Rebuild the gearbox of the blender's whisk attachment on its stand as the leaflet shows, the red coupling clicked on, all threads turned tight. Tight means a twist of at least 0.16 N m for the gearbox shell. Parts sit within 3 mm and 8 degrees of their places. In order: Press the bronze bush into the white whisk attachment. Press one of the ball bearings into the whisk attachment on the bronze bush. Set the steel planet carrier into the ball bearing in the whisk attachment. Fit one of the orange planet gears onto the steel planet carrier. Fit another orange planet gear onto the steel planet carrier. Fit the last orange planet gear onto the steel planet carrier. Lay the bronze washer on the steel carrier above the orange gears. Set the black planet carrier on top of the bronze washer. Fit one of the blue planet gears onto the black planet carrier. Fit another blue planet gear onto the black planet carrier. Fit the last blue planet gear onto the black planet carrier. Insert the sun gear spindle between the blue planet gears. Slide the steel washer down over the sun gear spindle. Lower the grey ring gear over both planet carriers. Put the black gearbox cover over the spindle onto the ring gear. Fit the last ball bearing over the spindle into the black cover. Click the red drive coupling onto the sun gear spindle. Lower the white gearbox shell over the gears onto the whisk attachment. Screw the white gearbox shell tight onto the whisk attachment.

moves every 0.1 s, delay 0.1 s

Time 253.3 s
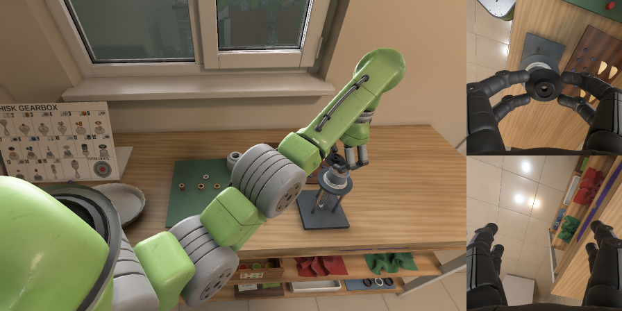C546 R646627276500600500463500593126t518426647i518574647m482574647r482426647e584591238 L575610353499600500470500595038t518527631i518473631m482473631r482527631e518571307 E528546

L506504498500500498500t500496498i500508497m500508497r500491496
Lt500497499i500507498m500506498r500492497
hold
hold
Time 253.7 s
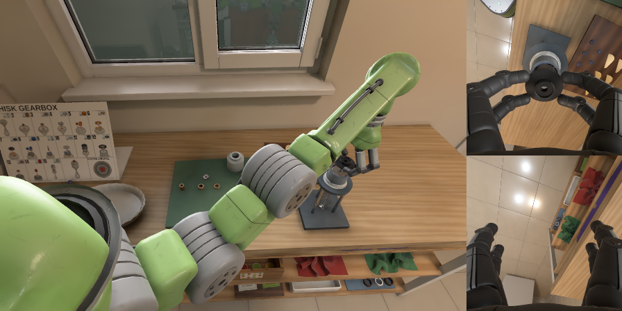C546 R646627276500600500463500593126t518426647i518574647m482574647r482426647e584591238 L578611353500600500470500595038t518527631i518473631m482473631r482527631e519572307 E528546

hold
hold
L497499499
hold
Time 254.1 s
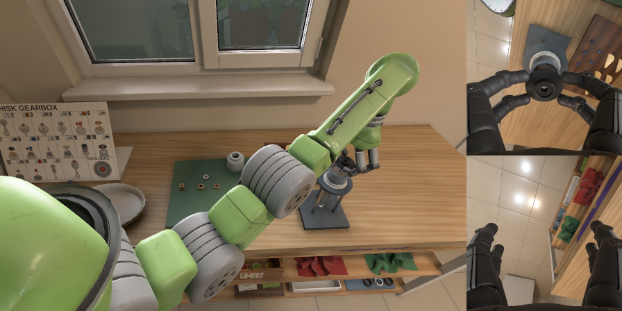C546 R646627276500600500463500593126t518426647i518574647m482574647r482426647e584591238 L578611353500600500470500595038t518527631i518473631m482473631r482527631e519572307 E528546

hold
hold
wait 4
L498501500
L498502500
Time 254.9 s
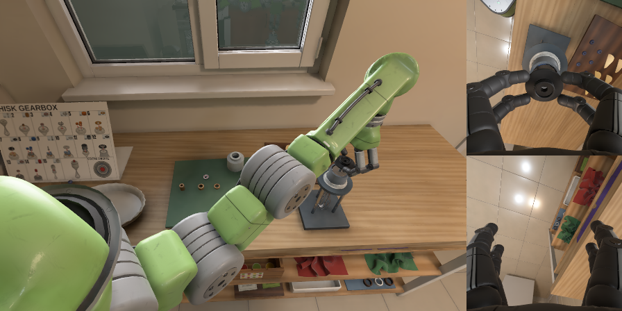C546 R646627276500600500463500593126t518426647i518574647m482574647r482426647e584591238 L578611353500600500470500595038t518527631i518473631m482473631r482527631e519572307 E528546

L498502499
L498502499
L498503499
L498504499
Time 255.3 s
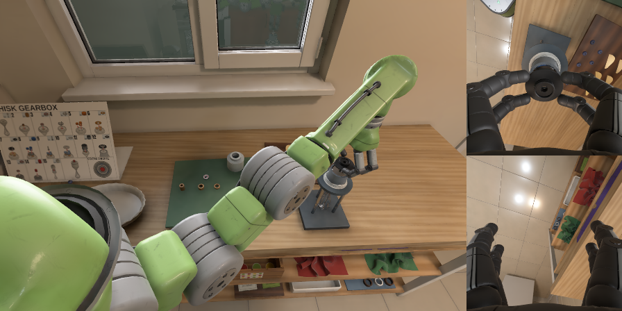C546 R646627276500600500463500593126t518426647i518574647m482574647r482426647e584591238 L578613353500600500470500595038t518527631i518473631m482473631r482527631e519573307 E528546

L498507500
L498510500
L498511500
L499510500
